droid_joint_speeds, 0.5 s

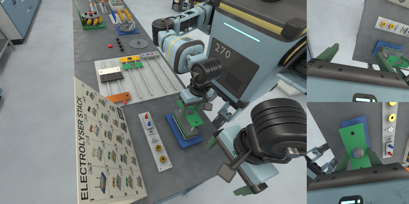R joints 97 -3 -87 87 84 -93 9, 383 105 144, 0 1 -100, 99 -15 0, 55. L joints 120 57 -102 99 99 -91 34, 474 336 226, 0 0 -100, -13 -99 0, 110. Torso joints 494. Base. Camera 713 333 619, -35 -54 -76, -88 48 6

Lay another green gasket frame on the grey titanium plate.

[-0.03, 0.01, -0.02, 0.00, -0.03, 0.02, -0.02, 0.52, 0.00, 0.00, 0.00, 0.00, 0.00, 0.00, 0.00, 0.00, 0.000, 0.000, 0.000, 0.000]
